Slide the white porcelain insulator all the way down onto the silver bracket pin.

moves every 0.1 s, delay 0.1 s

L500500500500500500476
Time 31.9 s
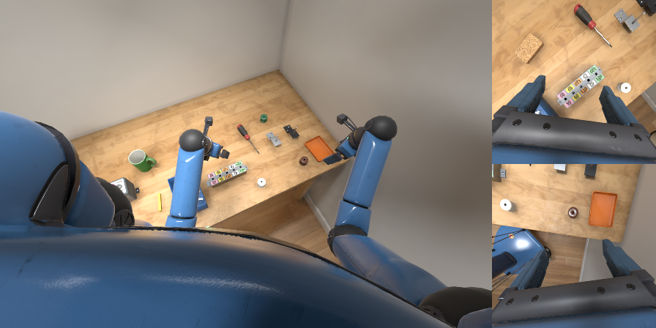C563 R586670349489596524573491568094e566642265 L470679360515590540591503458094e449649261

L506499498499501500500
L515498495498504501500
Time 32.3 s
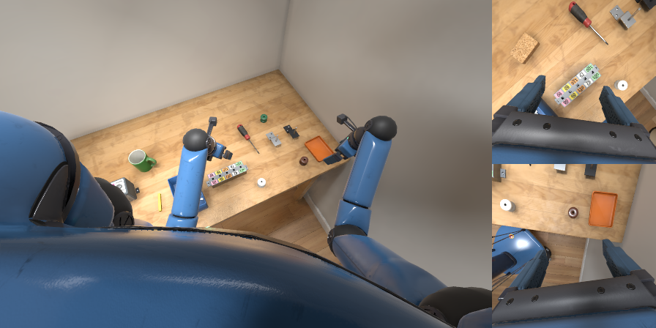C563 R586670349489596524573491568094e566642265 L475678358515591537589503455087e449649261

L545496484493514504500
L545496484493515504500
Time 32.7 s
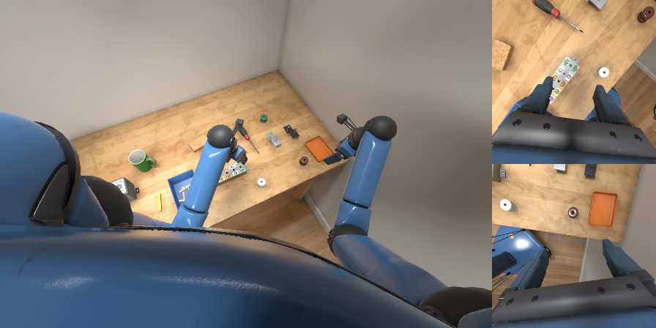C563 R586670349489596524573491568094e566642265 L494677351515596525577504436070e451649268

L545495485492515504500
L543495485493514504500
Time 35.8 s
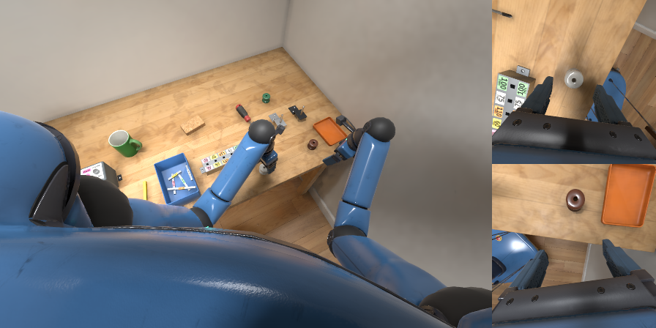C563 R586672349489596524573491568094e565642265 L518676342511599508557500418070e463647281

R500506499e501511501 L500507499e501512501
R500502499
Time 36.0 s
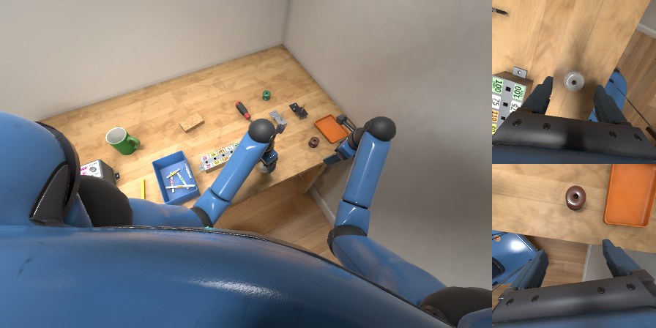C563 R586670349489596524573491568094e566642265 L518674342511599508557500418070e464647281

L500500500
hold
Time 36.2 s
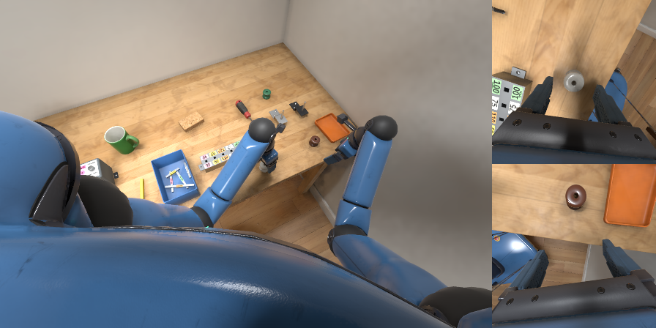C563 R586670349489596524573491568094e566642265 L518674342511599508557500418070e464646281

hold
hold
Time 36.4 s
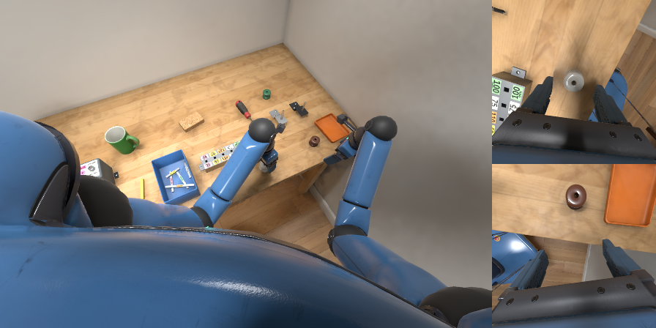C563 R586670349489596524573491568094e566642265 L518674342511599508557500418070e464646281

L500508501
L501515501499501499500
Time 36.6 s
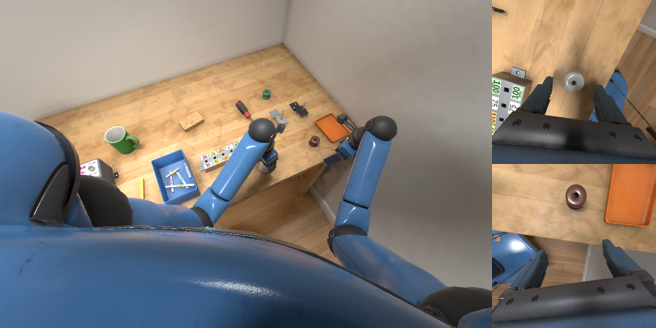C563 R586670349489596524573491568094e566642265 L518674342511599508557500418070e464646281

L502518501
L502518502500500500500
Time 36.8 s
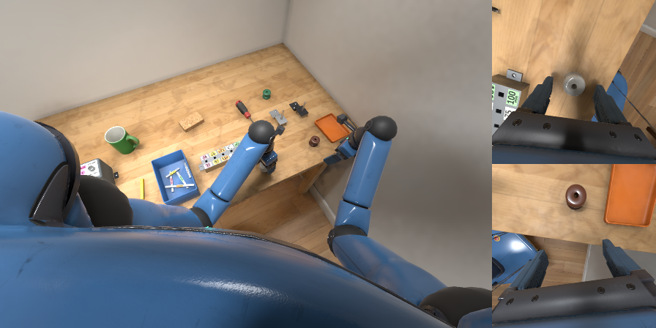C563 R586670349489596524573491568094e566642265 L519677342512599507557499418070e463647280

L501514501
L501509500
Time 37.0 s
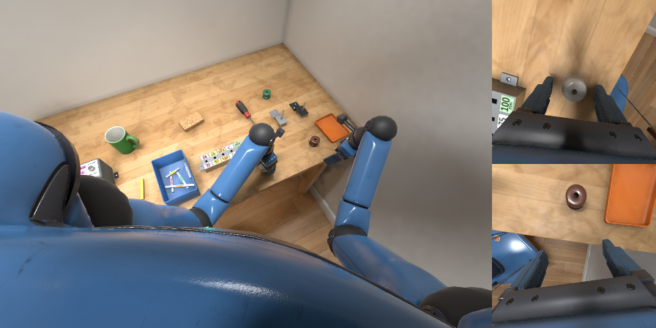C563 R586670349489596524573491568094e566642265 L519682343512599507557499418070e463647280

hold
L500501500
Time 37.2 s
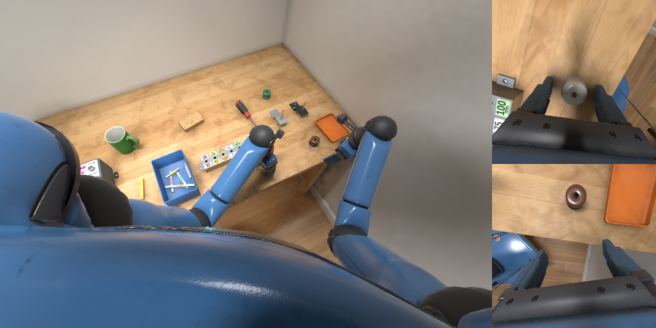C563 R586670349489596524573491568094e566642265 L519684343512599507557499418070e463647280

L500500500500500500493
hold
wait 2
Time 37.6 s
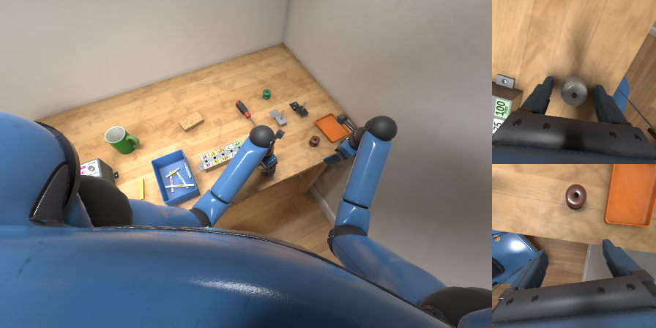C563 R586670349489596524573491568094e566642265 L519684343512599507557499418070e463647280

hold
L500500500500500500493
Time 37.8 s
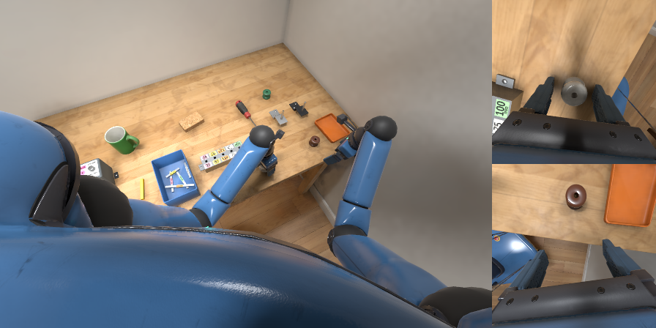C563 R586670349489596524573491568094e566642265 L519684343512599507557499418063e463647280

L500500500500500500493
L500499500500500500493
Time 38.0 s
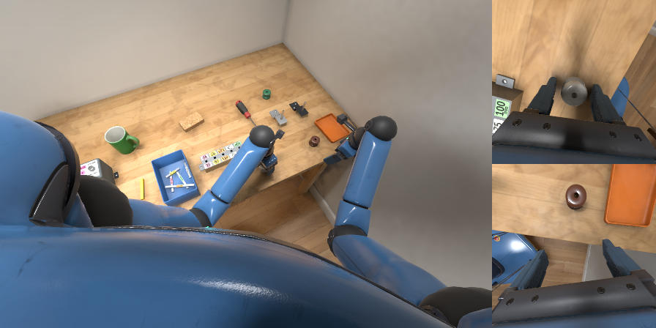C563 R586670349489596524573491568094e566642265 L519684343512599507557499418056e463647280

L500499500500500500493
L500500500500500500493
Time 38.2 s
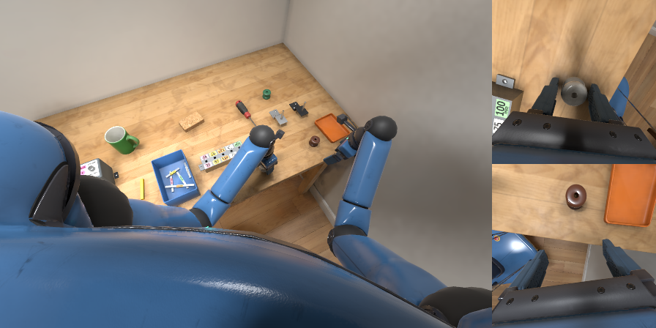C563 R586670349489596524573491568094e566642265 L519684343512599507557499418049e463647280

L500500500500500500493
L500500500501500500493
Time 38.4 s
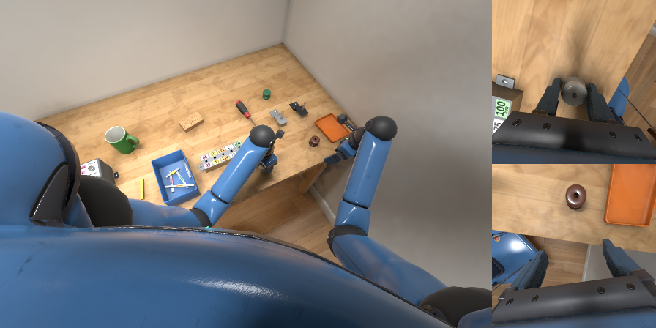C563 R586670349489596524573491568094e566642265 L519684343511599507557499418042e463647280

L500500500501500500493
L500500500500500500493
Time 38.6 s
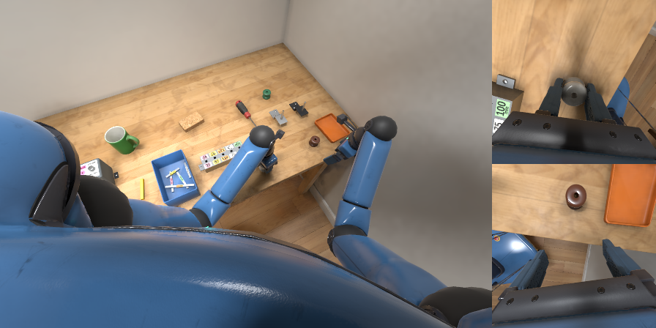C563 R586670349489596524573491568094e566642265 L519684343512599508557500418039e463647280

hold
L500500500500500500493
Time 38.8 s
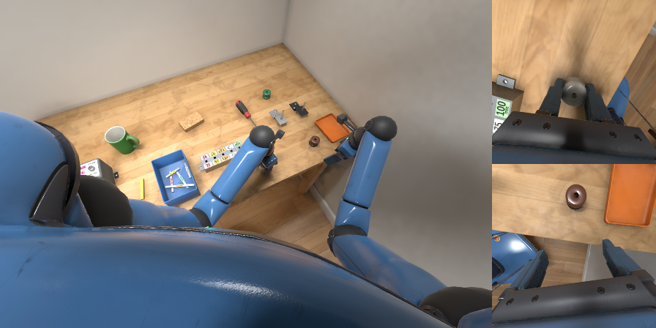C563 R586670349489596524573491568094e566642265 L519684343511599508557500418039e463647280

L500500500500500500504
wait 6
L500491500
L501481503
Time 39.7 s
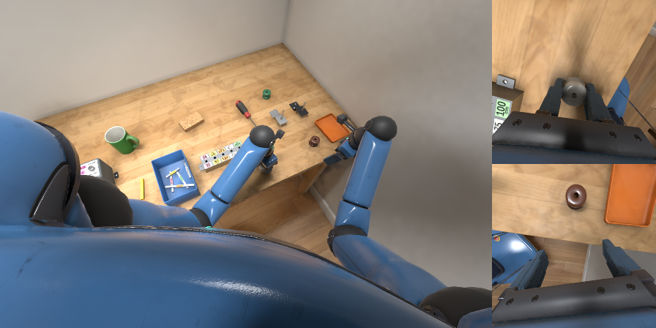C563 R586670349489596524573491568094e566642265 L519684343512599508557500418039e463647280

L505474515
L509472527
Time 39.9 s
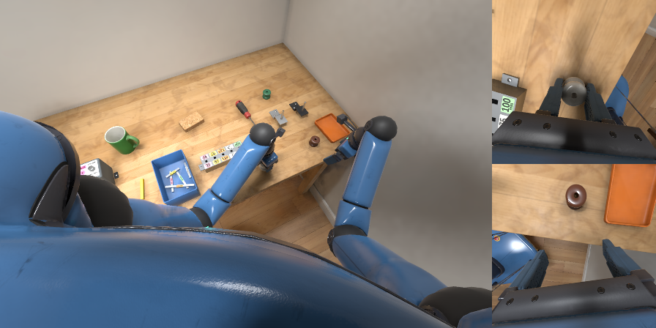C563 R586670349489596524573491568094e566642265 L519681343512599508557500418039e464646281

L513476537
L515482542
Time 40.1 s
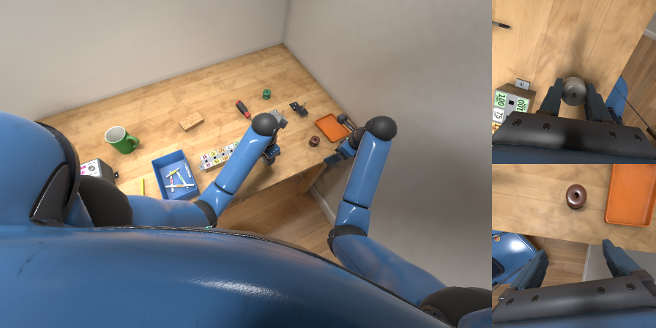C563 R586670349489596524573491568094e566642265 L522674349512599508557500418039e468644287

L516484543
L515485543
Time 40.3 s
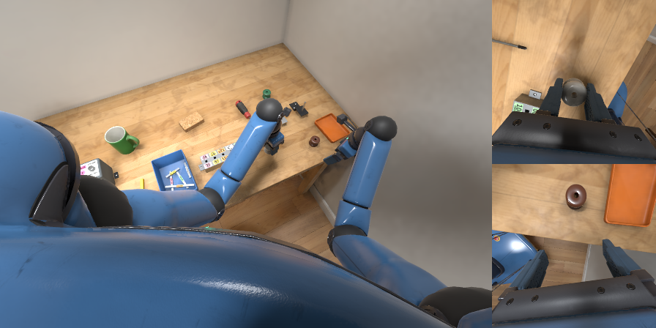C563 R586670349489596524573491568094e565642265 L525670358511599507556500417039e473641295

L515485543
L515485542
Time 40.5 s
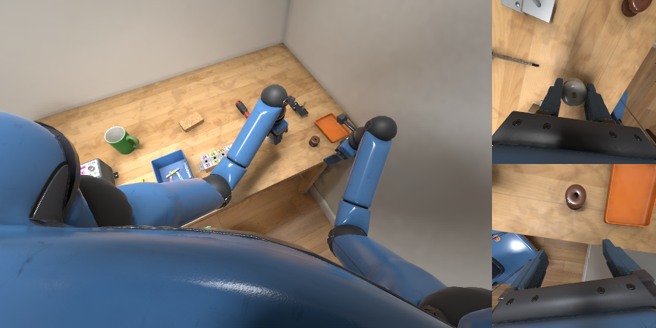C563 R586670349489596524573491568094e565642265 L528667365511599507557499418039e478636303

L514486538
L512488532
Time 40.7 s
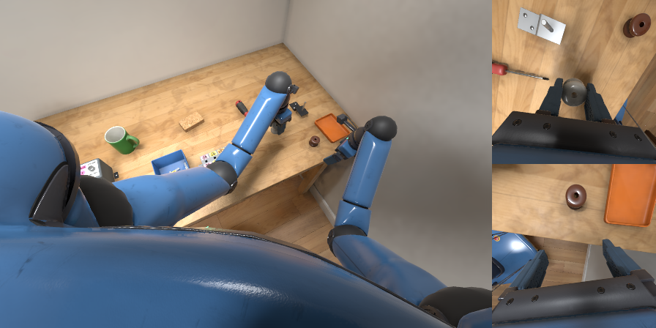C563 R586670349489596524573491568094e566642265 L533663377511599507557499418039e482630311

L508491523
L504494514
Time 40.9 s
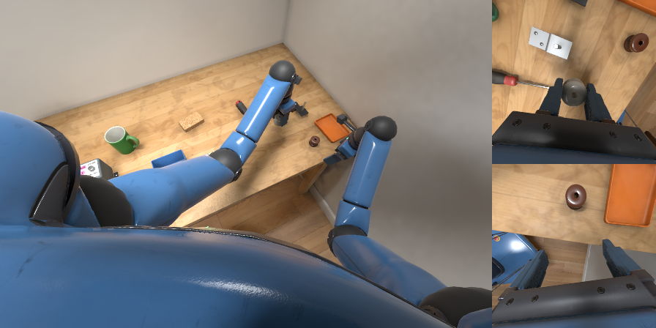C563 R586670349489596524573491568094e565642265 L536661384511599507557500417039e485624316

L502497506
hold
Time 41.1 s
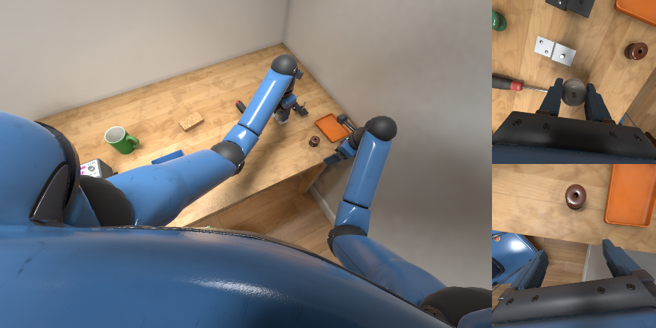C563 R586670349489596524573491568094e565642265 L537660388511599507557500418039e487621319

hold
L504498509501500498500
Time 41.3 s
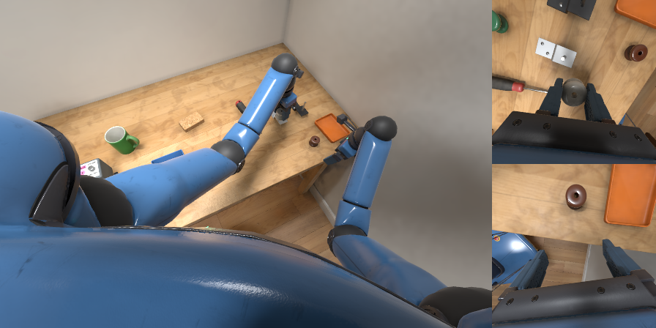C563 R586670349489596524573491568094e566642265 L537660388511599508557500418039e487621319

L508496520502500496500
L510498526503500494500
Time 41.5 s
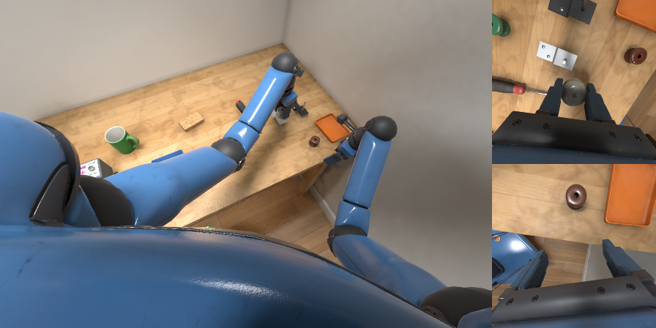C563 R586670349489596524573491568094e566642265 L538659391513599509557499418039e487620320

L511502526504500494500
L508505517
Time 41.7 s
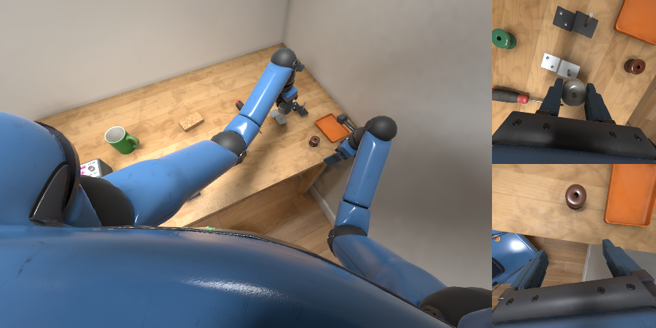C563 R586670349489596524573491568094e565642265 L540659395517598510556499417039e488616324

L504507508502500498500
L501505502
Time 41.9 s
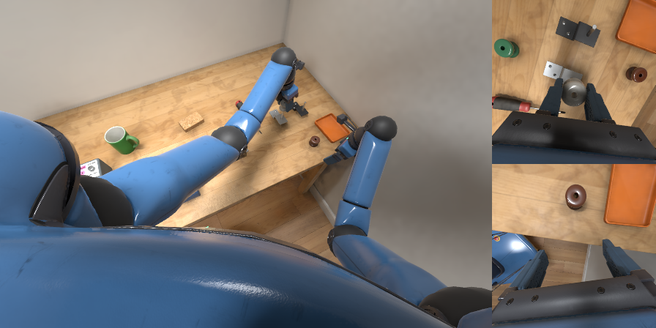C563 R586670349489596524573491568094e566642265 L542661400520597512556499417039e488613326

hold
hold
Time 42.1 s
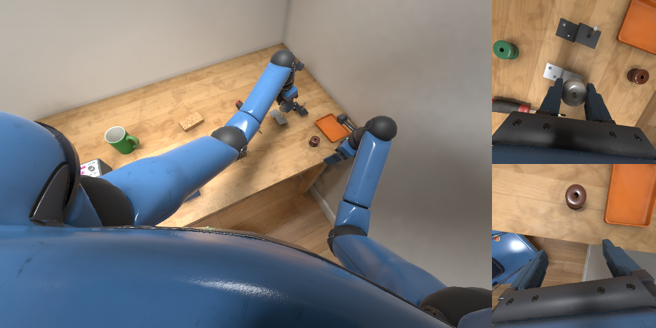C563 R586670349489596524573491568094e565642265 L542662400520597513556499417039e488614326

hold
L500502500
L500504500
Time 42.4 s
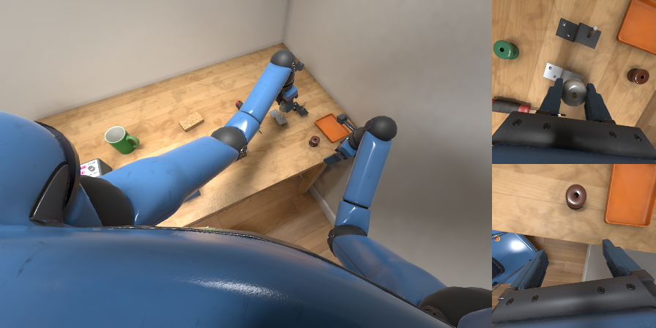C563 R586670349489596524573491568094e566642265 L542662400520597513556499417039e488614326

L500505500
L500505500
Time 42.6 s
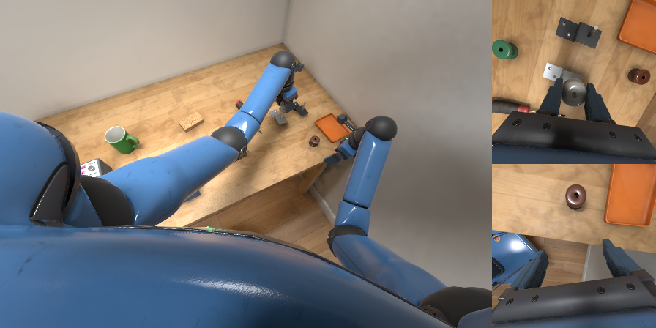C563 R586670349489596524573491568094e566642265 L542663400520597513556499417039e488614325

L500504500
L500505500
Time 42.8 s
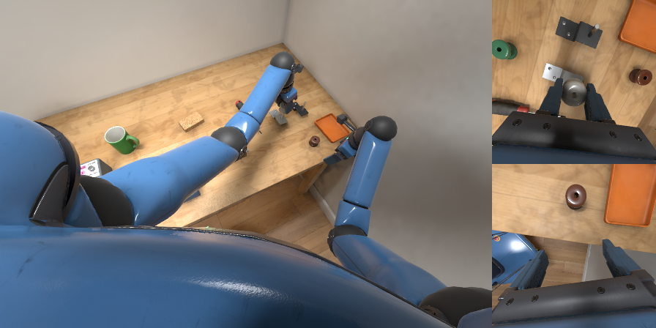C563 R586670349489596524573491568094e566642265 L542664400520597513556499417039e488614325

L500510500
L500514500
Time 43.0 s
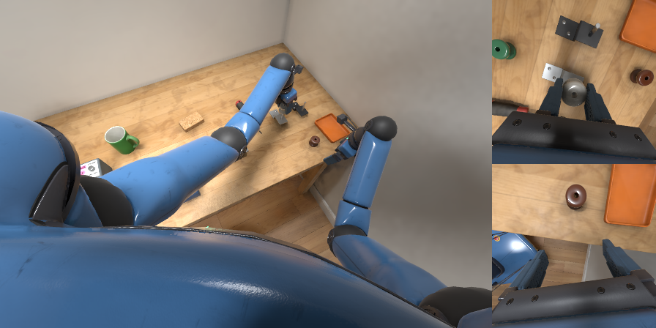C563 R586670349489596524573491568094e566642265 L542665400520597513556499417039e488614326

L500518500
L500520500
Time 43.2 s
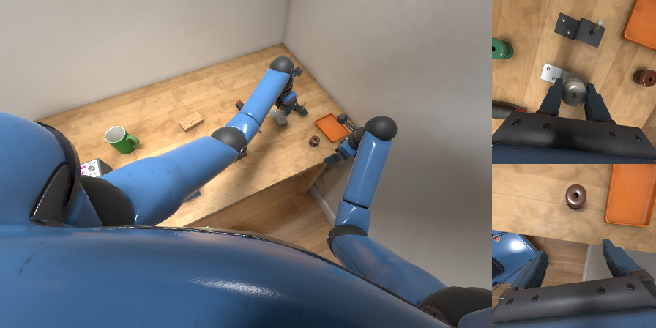C563 R586670349489596524573491568094e566642265 L542668400520597512556499417039e488614325

L500518500
L500514500
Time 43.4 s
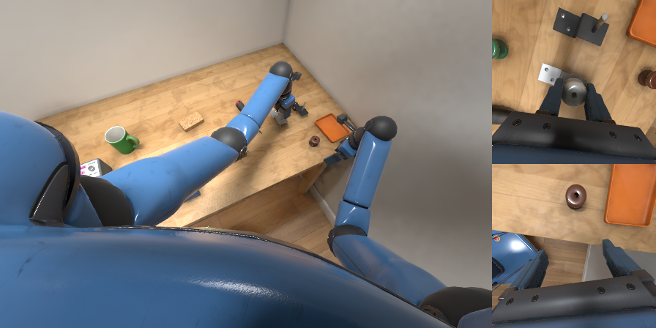C563 R586670349489596524573491568094e566642265 L542673400520597512556499417039e488614325

L500509500
L500505500
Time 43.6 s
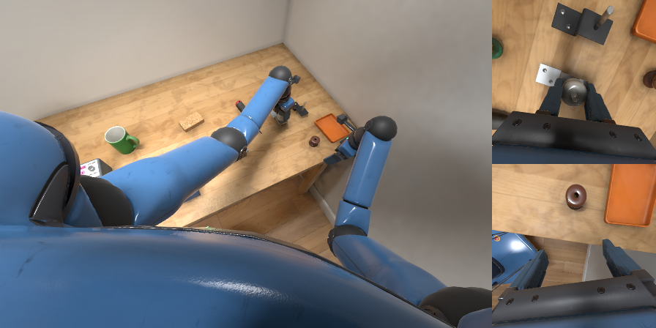C563 R586670349489596524573491568094e566642265 L542677400520597513556499417039e488614325

L500502500
hold
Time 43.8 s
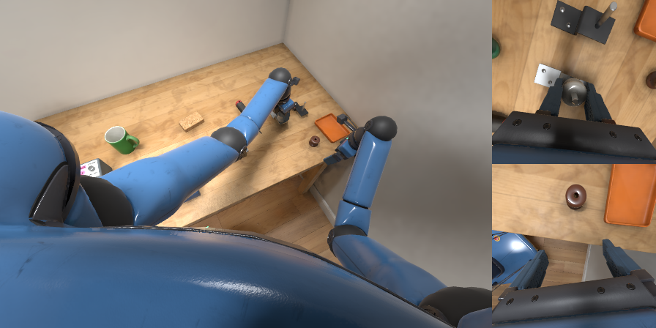C563 R586670349489596524573491568094e566642265 L542678400520597513556499417039e488614325

hold
L500501500500500501531
hold
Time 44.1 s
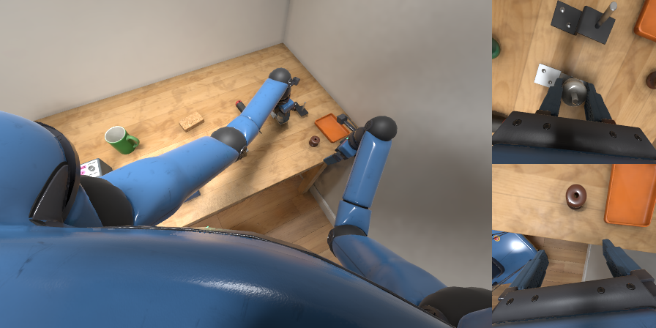C563 R586670349489596524573491568094e566642265 L543678401520597513556499417039e488614326

hold
hold
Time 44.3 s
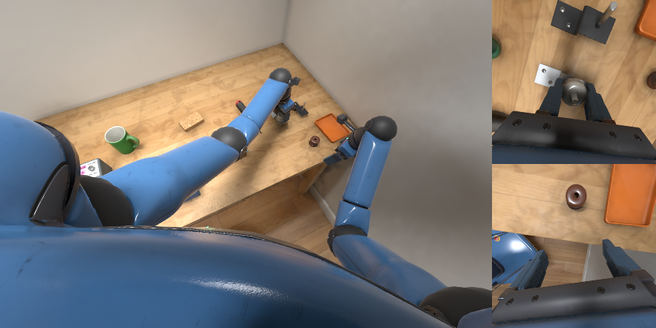C563 R586670349489596524573491568094e566642265 L543678401520597513556500417039e488614326

hold
hold
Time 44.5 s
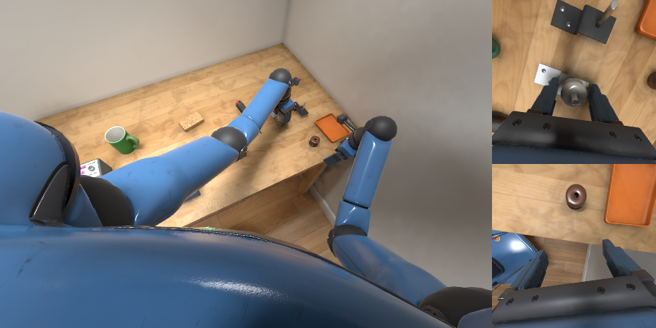C563 R586670349489596524573491568094e566642265 L542678400520597513556500417060e488614325

hold
hold
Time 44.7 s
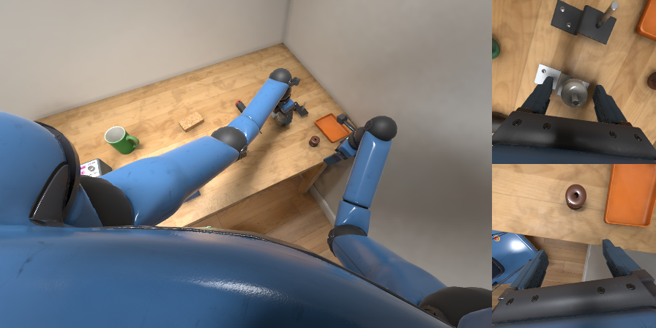C563 R586670349489596524573491568094e566642265 L542678400520597513556500417070e488614325

L499495499
L498486499
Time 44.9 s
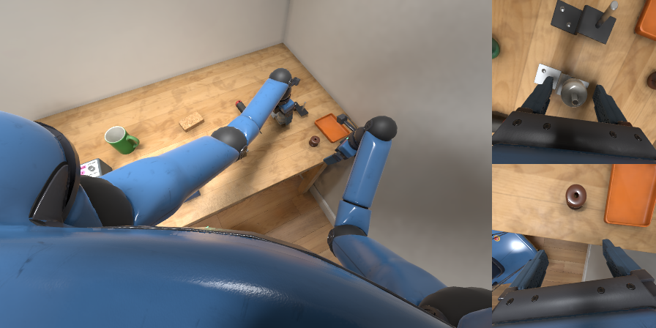C563 R586670349489596524573491568094e566642265 L542678400520597513556500417070e488614326

L497475498
L495463496
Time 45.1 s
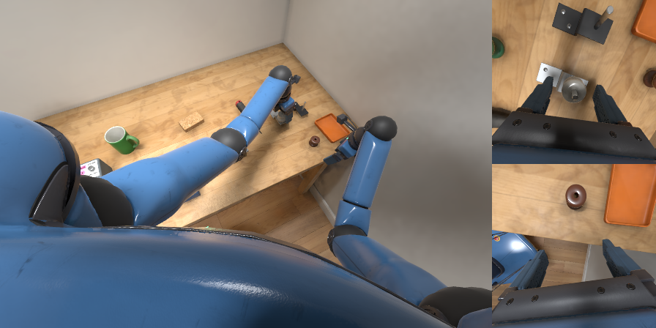C563 R586670349489596524573491568094e565642265 L542674400520597513556500417070e488615325

L494457495
L494455496
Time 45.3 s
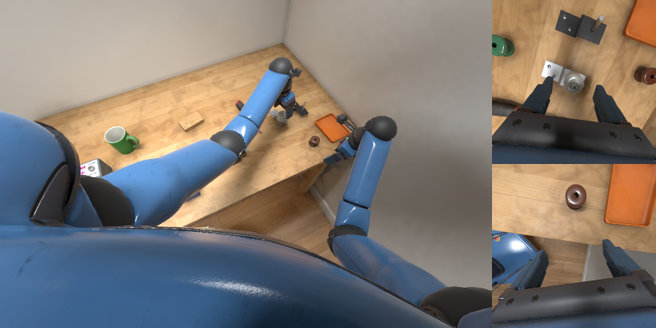C563 R586670349489596524573492568094e566642265 L541665399520597513557500417070e487616324

L495462497499500500500
L496473497
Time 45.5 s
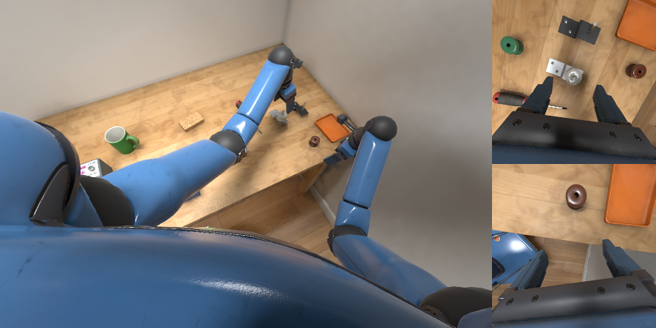C563 R586670349489596524573491568094e566642265 L540655399520597513557500418070e487616324

L498484498
hold
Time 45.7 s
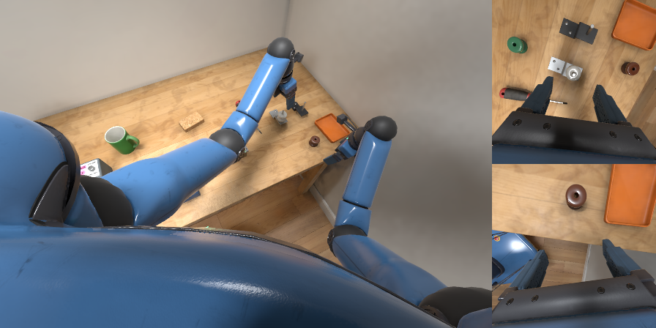C563 R586670349489596524573491568094e566642265 L539651398520597513557499418070e487616325

L500499500
hold
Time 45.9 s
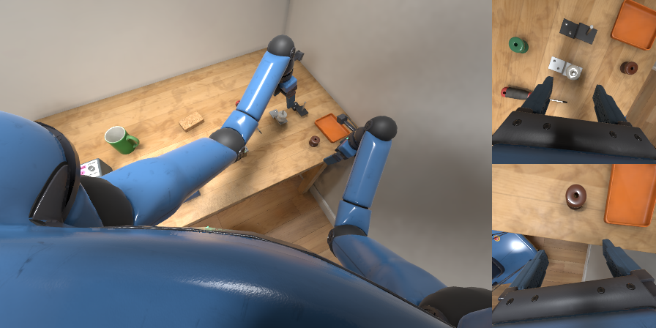C563 R586670349489596524573491568094e566642265 L539650398520597513557499418070e487615325

hold
hold
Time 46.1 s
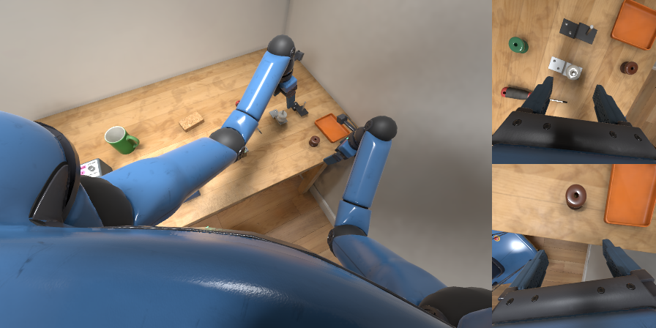C563 R586670349489596524573491568094e566642265 L539650398520597513557499418070e487615325

hold
hold
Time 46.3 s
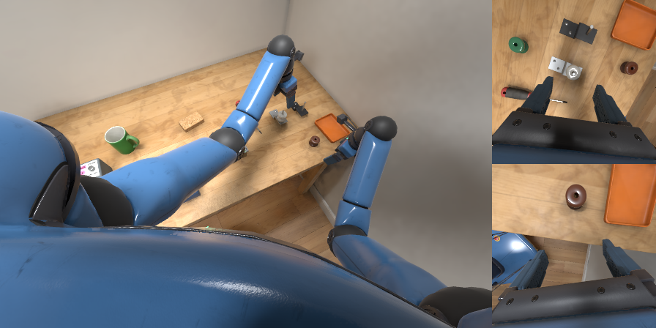C563 R586670349489596524573491568094e566642265 L539650398520597513557499418070e487615325

hold
hold
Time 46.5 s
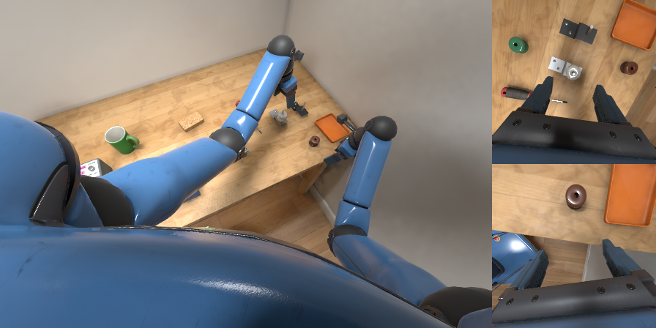C563 R586670349489596524573491568094e566642265 L539650398520597513557499418070e487615325

done
